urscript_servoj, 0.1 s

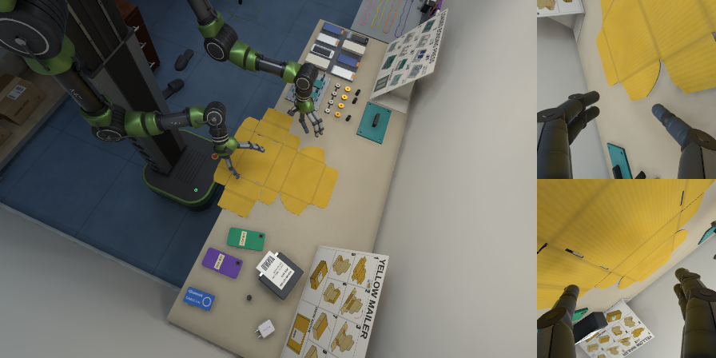R joints -30 -9 107 -35 -92 -16, 504 -96 942, 74 8 -66, 34 81 48, 126, tips 0 -75 145, 12 73 147, -12 73 147. L joints 0 20 75 5 -89 -34, 690 150 944, 61 -43 -66, -55 37 -75, 71, tips 0 44 146, 12 -45 147, -12 -45 147. Torso joints 748. Base. Camera 680 -490 1887, -7 36 -93, 92 39 8
servoj([-0.5318, -0.1536, 1.8650, -0.6160, -1.6121, -0.2856]) # right
rq_move(0) # right
set_thumb([0.000, -0.075, 0.145]) # right
set_index([0.012, 0.073, 0.147]) # right
set_middle([-0.012, 0.073, 0.147]) # right
servoj([-0.0037, 0.3531, 1.3131, 0.0888, -1.5468, -0.5971]) # left
rq_move(111) # left
set_thumb([0.000, 0.044, 0.146]) # left
set_index([0.012, -0.045, 0.147]) # left
set_middle([-0.012, -0.045, 0.147]) # left
set_torso([0.748])
set_base([0.000, 0.000, 0.0000])

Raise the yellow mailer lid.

servoj([-0.7525, -0.2253, 1.8303, -0.8075, -1.5923, -0.2765]) # right
set_thumb([0.000, -0.075, 0.146]) # right
servoj([0.0088, 0.4128, 1.1616, 0.1125, -1.4502, -0.7068]) # left
rq_move(120) # left
set_thumb([0.000, 0.041, 0.146]) # left
set_index([0.012, -0.043, 0.147]) # left
set_middle([-0.012, -0.043, 0.147]) # left
